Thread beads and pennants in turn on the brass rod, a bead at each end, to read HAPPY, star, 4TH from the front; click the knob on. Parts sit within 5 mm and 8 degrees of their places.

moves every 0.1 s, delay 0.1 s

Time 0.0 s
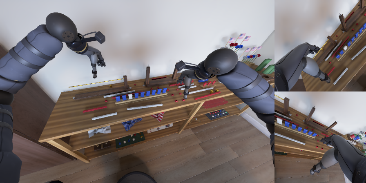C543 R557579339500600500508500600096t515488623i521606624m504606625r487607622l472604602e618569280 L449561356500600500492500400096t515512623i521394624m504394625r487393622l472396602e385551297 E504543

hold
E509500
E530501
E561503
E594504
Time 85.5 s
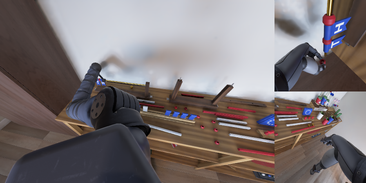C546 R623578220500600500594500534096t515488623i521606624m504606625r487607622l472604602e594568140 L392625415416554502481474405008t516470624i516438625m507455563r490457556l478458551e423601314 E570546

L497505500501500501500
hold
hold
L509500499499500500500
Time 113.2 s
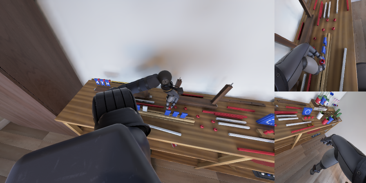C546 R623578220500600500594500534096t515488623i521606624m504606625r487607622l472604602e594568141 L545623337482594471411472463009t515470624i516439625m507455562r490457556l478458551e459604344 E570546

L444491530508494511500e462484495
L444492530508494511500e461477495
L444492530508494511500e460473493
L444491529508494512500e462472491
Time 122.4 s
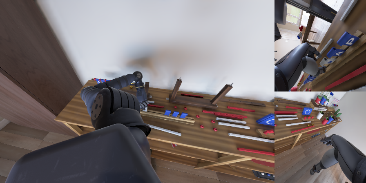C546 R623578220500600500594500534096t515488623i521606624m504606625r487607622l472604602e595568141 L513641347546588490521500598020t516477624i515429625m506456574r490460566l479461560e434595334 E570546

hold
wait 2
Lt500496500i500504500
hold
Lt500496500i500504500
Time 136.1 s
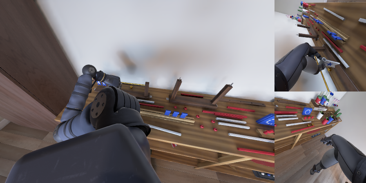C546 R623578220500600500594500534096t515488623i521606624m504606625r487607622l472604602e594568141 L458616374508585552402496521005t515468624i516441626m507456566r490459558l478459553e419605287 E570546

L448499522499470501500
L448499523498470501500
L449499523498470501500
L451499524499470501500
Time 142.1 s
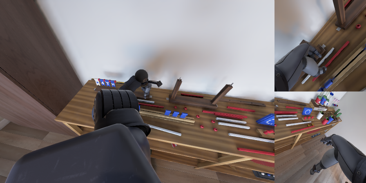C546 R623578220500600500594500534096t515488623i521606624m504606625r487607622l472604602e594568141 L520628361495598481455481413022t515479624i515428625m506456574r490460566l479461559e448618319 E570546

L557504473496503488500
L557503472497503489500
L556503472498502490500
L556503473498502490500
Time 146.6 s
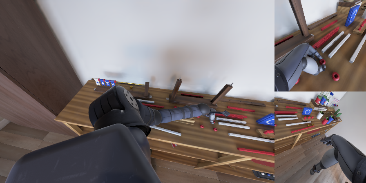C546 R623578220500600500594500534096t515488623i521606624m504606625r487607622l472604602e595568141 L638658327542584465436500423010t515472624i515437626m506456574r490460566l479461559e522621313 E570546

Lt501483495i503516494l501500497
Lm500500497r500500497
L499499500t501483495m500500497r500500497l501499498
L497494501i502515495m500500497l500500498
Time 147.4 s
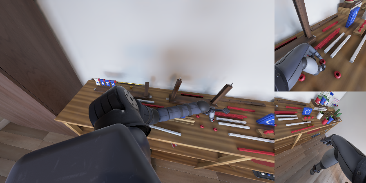C546 R623578220500600500594500534096t515488623i521606624m504606625r487607622l472604602e594568141 L632651329540585466436500423008t515470624i515439625m506456567r490460559l479460553e517622317 E570546

L462472515502498505500
L454473517503498506500m500500497l500499498e469499523
L448474520503499507500e466496525
L445477521503498508500m500499498r499499499l500499499e464495524
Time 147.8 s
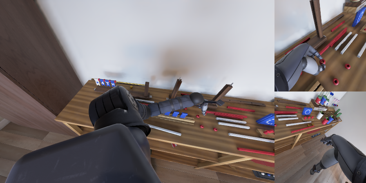C546 R623578220500600500594500534096t515488623i521606624m504606625r487607622l472604602e594568141 L612639337534590471438498421008t515470624i515439625m506456564r491459557l479459551e504622326 E570546

L443480522503498508500e464493522
L443482522503498509500e463491521
L443483522504498509500r500498499e463488521
L442484522504498510500e462485520
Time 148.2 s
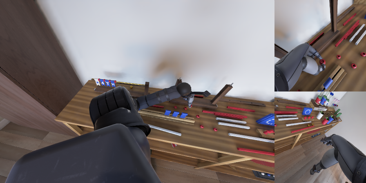C546 R623578220500600500594500534096t515488623i521606624m504606625r487607622l472604602e595568141 L590632346525594477442495419009t515470624i515439625m506455563r490458556l478459551e491619333 E570546

L442485522504497511500
L442487522504497511500
L441488522504497511500
L441488522504497511500
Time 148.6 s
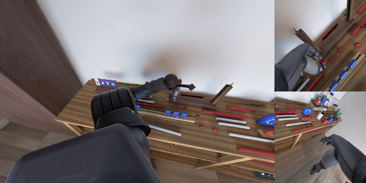C546 R623578220500600500594500534096t515488623i521606624m504606625r487607622l472604602e595568141 L560625357509598485447492416009t515470624i515439625m506455563r490457556l478458551e469610341 E570546

L442489521505497512500
L442490521505497513500
L441491521505497513500
L441491521505497513500
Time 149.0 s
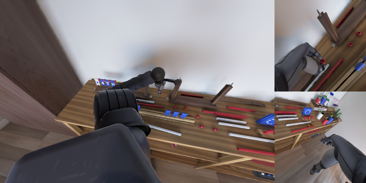C546 R623578220500600500594500534096t515488623i521606624m504606625r487607622l472604602e595568141 L537621365494599492452490413009t515470624i515439625m506455563r490457556l478458551e456605342 E570546

L440491521505496513500
L440492521505496513500
L440492521506497513500
L440492520506497513500
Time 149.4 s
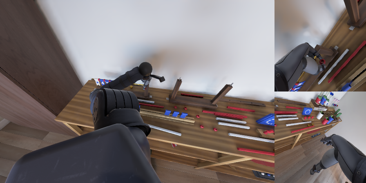C546 R623578220500600500594500534096t515488623i521606624m504606625r487607622l472604602e595568141 L507616376474597500459489410009t515470624i515439625m506455563r490457556l478458551e439601334 E570546

L439493520505496513500
L439493520505496513500
L439494520506496512500e474490477
L439496519506496512500
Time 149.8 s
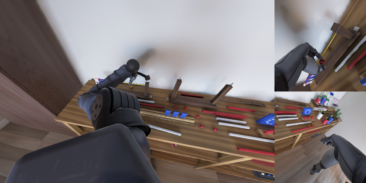C546 R623578220500600500594500534096t515488623i521606624m504606625r487607622l472604602e595568141 L483613383459591505465489407009t515470624i515439625m506455563r490457556l478458551e431599327 E570546

L438496519506497512500
L439497519505497511500
L440498518505497511500e492507475
L440501518505497511500e501518475
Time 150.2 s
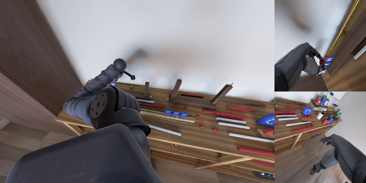C546 R624578220500600500594500534096t515488623i521606624m504606625r487607622l472604602e595568141 L452611393442581510472492404009t515470624i515439625m506455563r490457556l478458551e421597313 E570546

L440503518505497510500e501514478
L439505518505498510500e502512481
L439507518505498510500e499507485
L440509519505498509500
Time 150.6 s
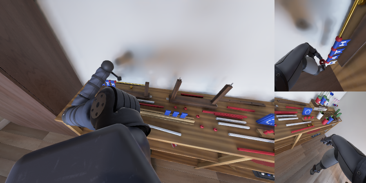C546 R623578220500600500594500534096t515488623i521606624m504606625r487607622l472604602e595568141 L425613402431571512477495403009t515470624i515439625m506455563r490457556l478458551e421602305 E570546

L442512519505498509500
L446516518504498509500
L452520517504499508500
L461521516504499506500
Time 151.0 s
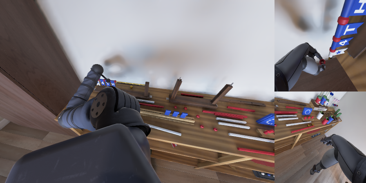C546 R623578220500600500594500534096t515488623i521606624m504606625r487607622l472604602e595568141 L403617409422562514480497402009t515470624i515439625m506455563r490457556l478458551e419601303 E570546

L469521513503499505500
L480519510502500504500
L489516507502500503500
L495509504
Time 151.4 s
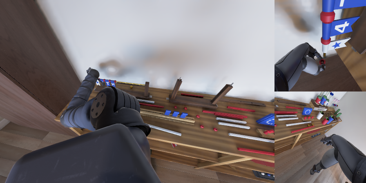C546 R624578220500600500594500534096t515488623i521606624m504606625r487607622l472604602e595568141 L390626414418555515482499402009t515470624i515439625m506455563r490457556l478458551e420602304 E570546

hold
hold
hold
L509501499
L518501498
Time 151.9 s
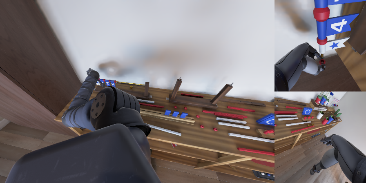C546 R623578220500600500594500534096t515488623i521606624m504606625r487607622l472604602e595568141 L389627415417554515482500402009t515470624i515439625m506455563r490457556l478458551e421603305 E570546

L518500498
L513499498
L510500498
L510500498
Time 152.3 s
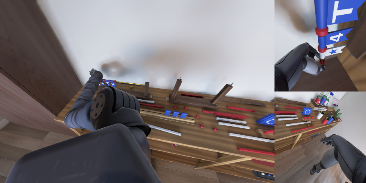C546 R623578220500600500594500534096t515488623i521606624m504606625r487607622l472604602e594568141 L396627414418554515482500402009t515470624i515439625m506455563r490457556l478458551e423605304 E570546

L515500498
L519500497
L518500496
L514500497
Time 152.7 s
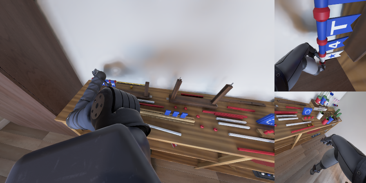C546 R623578220500600500594500534096t515488623i521606624m504606625r487607622l472604602e595568141 L404627413418554515482500402009t515470624i515439625m506455563r490457556l478458551e425608304 E570546

L507500499
L502499500
hold
hold
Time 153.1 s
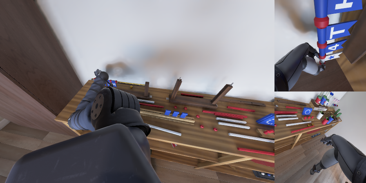C546 R623578220500600500594500534096t515488623i521606624m504606625r487607622l472604602e595568141 L407627412418555515482500402009t515470624i515439625m506455563r490457556l478458551e426608304 E570546

Lt501487496i502511496
Lt500496499i500504499
L500499500t500501500i500499500
L500497500t500502500i500498500
L504492498500502500500t500503500i500497500
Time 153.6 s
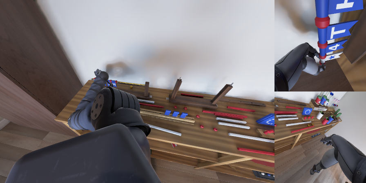C546 R623578220500600500594500534096t515488623i521606624m504606625r487607622l472604602e595568141 L407627412418555515482500402011t515472624i515437625m506455563r490457556l478458551e426608304 E570546

L509487496499505499500t500504500i500496500
L514486492498508499500t500504500i500494500m500502503r500502504l500500503
L521485489497511499500t500503500m500500506r500501503l500501503
L529486486496515499500m500500506r500502507l501502506
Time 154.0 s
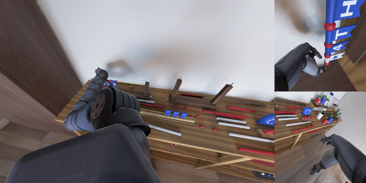C546 R623578220500600500594500534096t515488623i521606624m504606625r487607622l472604602e595568141 L412621410420556522472498404017t515476624i515432625m506456564r490458558l478459552e423606302 E570546

L535487483495518499500i500498500m500500506r500501504l500501504e493495482
L541490479494522498500m500500502r500500504l500500503e500505480
L547493475493526498500m500500502r500500502l500500502e500504478
L551497473493528498500m500500502r500500502e500503478
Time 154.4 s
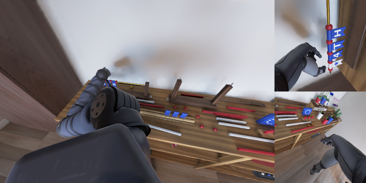C546 R623578220500600500594500534096t515488623i521606624m504606625r487607622l472604602e595568141 L429617402431560540445492417019t515477624i515429625m506456570r490459563l478460557e420605294 E570546

L551501471493529497500r500500502e502504479
L551505470493530497500m500500502r500500502l501500501e500502481
L551506470494530497500m500500502r500501501e493492485
L551506470493529496500r500501501e492491489
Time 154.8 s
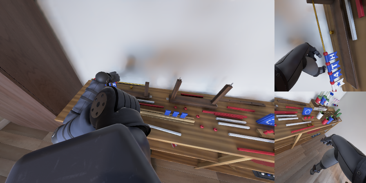C546 R623578220500600500594500534096t515488623i521606624m504606625r487607622l472604602e595568141 L455618388459567562411487455019t515477624i515429625m506456573r490459566l479460559e419605283 E570546

L550505470493529496500l500501501e499498495
L551505470493530496500e498498500
L551506470493530496500e497497507
L551506472493530496500e505507514
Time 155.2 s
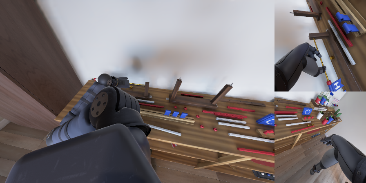C546 R623578220500600500594500534096t515488623i521606624m504606625r487607622l472604602e595568141 L479620374491575566401489500019t515477624i515429625m506456574r490460566l479461560e418603283 E570546

L552505473493530496500e508509521
L553506475493530495500e506504529
L553507477493530495500e506502536
L553507478492529495500
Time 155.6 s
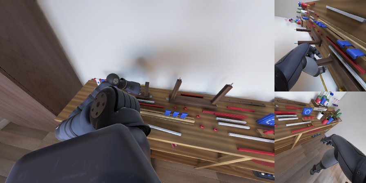C546 R623578220500600500594500534096t515488623i521606624m504606625r487607622l472604602e595568141 L503623362524580555410497544019t515477624i515429625m506456574r490460566l479461560e421606295 E570546

L553507480492529495500
L552507481493530495500
L551506482493530495500
L550506482493529495500
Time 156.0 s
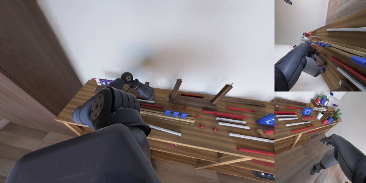C546 R623578220500600500594500534096t515488623i521606624m504606625r487607622l472604602e595568141 L527626352549582528439509579019t515477624i515429625m506456574r490460566l479461560e430607316 E570546

L549506483494529494500
L548506483495529494500
L547506483495528495500
L543506485495526496500
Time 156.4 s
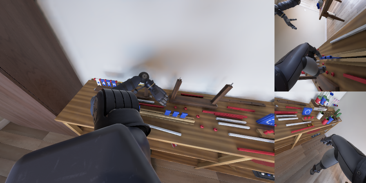C546 R623578220500600500594500534096t515488623i521606624m504606625r487607622l472604602e595568141 L549629343561579496480520596019t515477624i515429625m506456574r490460566l479461560e449607335 E570546

L538506487496524496500
L532506488497520496500
L526505490498516497500e539501512
L519505492498513498500e531499508
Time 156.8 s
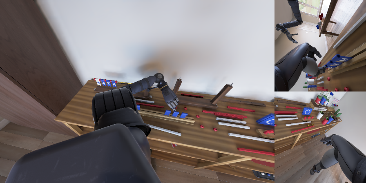C546 R623578220500600500594500534096t515488623i521606624m504606625r487607622l472604602e594568141 L562631337561576475509525596019t515477624i515429625m506456574r490460566l479461560e465608343 E570546

L514504495499509498500
L508502497499505499500
hold
hold
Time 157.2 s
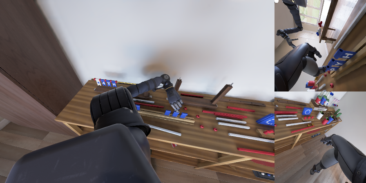C546 R623578220500600500594500534096t515488623i521606624m504606625r487607622l472604602e594568141 L567633335558574466521526594019t515477624i515429625m506456574r490460566l479461560e477608345 E570546

hold
hold
L500507500
L500514500
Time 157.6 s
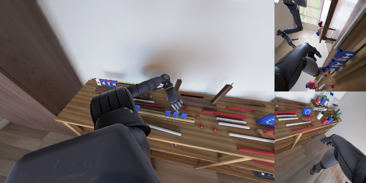C546 R623578220500600500594500534096t515488623i521606624m504606625r487607622l472604602e595568141 L567633335558574467521526594019t515477624i515429625m506456574r490460566l479461560e477608345 E570546

L500517500501499500500
L499516501
L499513501
L500510500
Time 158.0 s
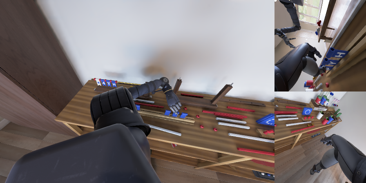C546 R623578220500600500594500534096t515488623i521606624m504606625r487607622l472604602e595568141 L567641336559574468520526595019t515477624i515429625m506456574r490460566l479461560e477610343 E570546

hold
hold
hold
Lt500496500i500504500
hold
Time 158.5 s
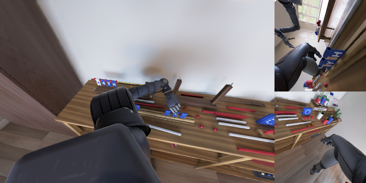C546 R623578220500600500594500534096t515488623i521606624m504606625r487607622l472604602e595568141 L567642335559574468520525595018t515476624i515429625m506456574r490460566l479461560e477610343 E570546

hold
Lt500497500i500504500
Lt500497500i500504500
Li500504500
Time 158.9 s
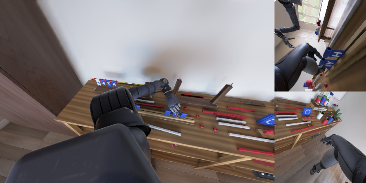C546 R623578220500600500594500534096t515488623i521606624m504606625r487607622l472604602e594568141 L567642335559574468520525595012t515472624i516434625m506456574r490460566l479461560e477610343 E570546

Lt500497500i500504500
Lt500497500i500504500
Lt500497500i500504500
Lt500497500i500505500
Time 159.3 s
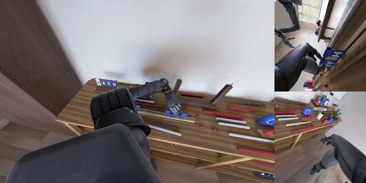C546 R623578220500600500594500534096t515488623i521606624m504606625r487607622l472604602e595568141 L567642335559574468520525595006t515469624i516439625m506456574r490460566l479461560e477610343 E570546

Lt500501500i500501500
Lt500497499i501504499m500500499r500500499l500500499
Lt500494498i501506498m500500497r500500497l501500497
Lt501492498i501506498
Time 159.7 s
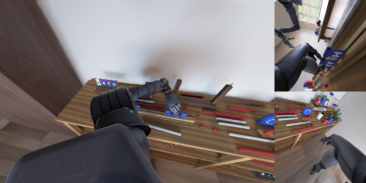C546 R623578220500600500594500534096t515488623i521606624m504606625r487607622l472604602e595568141 L567642335559574468520525595006t515468624i516440625m507456573r490460565l479461559e477610343 E570546

Lm500500497r500500497
Lm500500497r500500497l500500497
Lt500494499m500500497
Lm500500497r500500497
Lm500500497r500499498l500499498
